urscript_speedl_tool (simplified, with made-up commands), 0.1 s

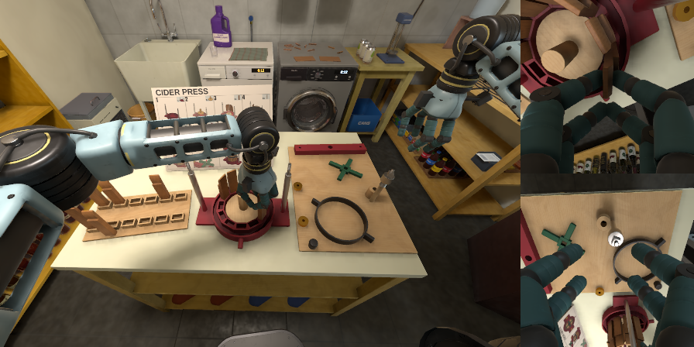R 396 323 412, -1 100 -1, -5 -1 -100, 45, tips 19 -30 131, 19 30 131, -19 30 131, -19 -30 131. L -9 436 304, -1 100 3, 86 2 -51, 2, tips 19 10 130, 19 -9 130, -19 -5 130, -19 5 130. Base. Head -6 48. Camera 1426, 0 74 67, 100 0 0

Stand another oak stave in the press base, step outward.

right: speedl(in_tool([0.000, 0.000, 0.000, 0.00, 0.00, 0.00]), a=5)
right: rq_move(153)
right: set_thumb([0.000, 0.000, 0.000])
right: set_index([0.000, 0.000, 0.000])
right: set_middle([0.000, 0.000, 0.000])
right: set_ring([0.000, 0.000, 0.000])
left: speedl(in_tool([0.000, 0.001, 0.049, 0.00, 0.00, 0.00]), a=5)
left: rq_move(255)
left: set_thumb([0.000, 0.000, 0.000])
left: set_index([0.000, 0.000, 0.000])
left: set_middle([0.000, 0.000, 0.000])
left: set_ring([0.000, 0.000, 0.000])
set_base([0.000, 0.000, 0.00])
set_head([0.00, 0.00])
